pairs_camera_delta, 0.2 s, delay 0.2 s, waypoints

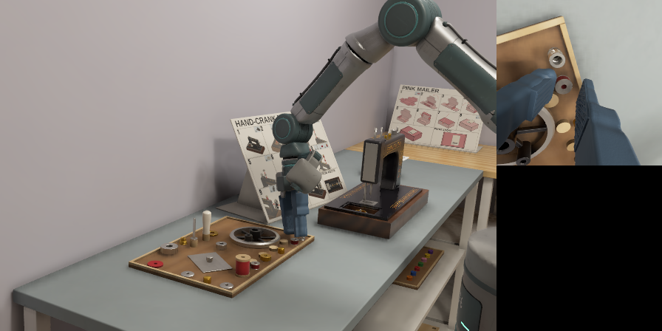R 123 159 1448, 6 100 -6, 47 -8 -88, 27. Base. Camera 521, 5 -97 -23

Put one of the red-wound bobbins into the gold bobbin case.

position x=-1 y=+16 z=+6 rotation rx=+0.0 ry=+0.1 rz=+0.0 grip=-5 | base forward=+1 left=+0 turn_left=+0.0
